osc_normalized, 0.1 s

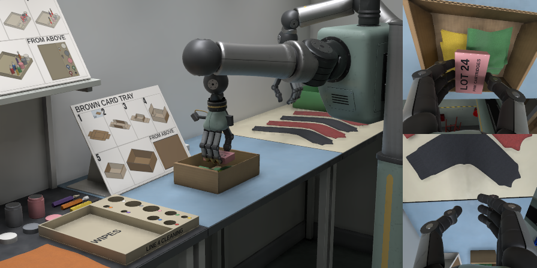R 550 -222 165, 0 0 -100, -98 -22 -1, 30, tips 0 -24 145, 23 23 147, 0 23 146, -23 23 147. L 352 331 93, 0 -7 -100, 18 -98 6, 51, tips 0 35 145, 23 -33 147, 0 -33 147, -23 -33 147. Base. Camera -1010 1658 646, 71 -65 -25, -68 -74 -1

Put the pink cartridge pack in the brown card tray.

[0.000, 0.000, 0.000, 0.000, 0.000, 0.000, 0.52, 0.000, 0.000, 0.000, 0.000, 0.000, 0.000, 0.000, 0.000, 0.000, 0.000, 0.000, 0.000, -0.005, 0.008, -0.035, 0.010, 0.006, 0.000, 0.42, 0.000, 0.000, 0.000, 0.000, 0.000, 0.000, 0.000, 0.000, 0.000, 0.000, 0.000, 0.000, 0.000, 0.000, 0.000]
